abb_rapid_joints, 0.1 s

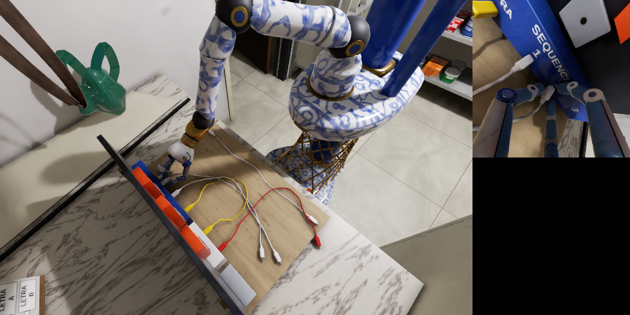R joints 30 64 11 97 -36 -36 66, 696 -138 69, 83 11 -55, 36 -85 38, 27, tips 0 -21 146, 18 10 146, -19 11 147. Torso joints 588. Base. Camera 678 315 772, -28 -44 -85, -79 61 -6
MoveAbsJ [30.2,64.4,11.5,97.2,-36.3,-35.7,66.1], vmax, fine, tool0;
g_MoveTo 26.5;
Set_thumb [0.0,-21.4,146.3];
Set_index [17.9,10.3,146.2];
Set_middle [-19.0,10.5,146.5];
Set_torso [588.0];
Set_base [0.0,0.0,0.0];

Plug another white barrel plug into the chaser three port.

MoveAbsJ [30.1,60.8,10.4,102.6,-33.9,-37.7,65.2], vmax, fine, tool0;
g_MoveTo 29.8;
Set_index [22.3,13.1,147.8];
Set_middle [-19.0,10.7,146.5];
Set_base [0.1,-0.1,0.0];
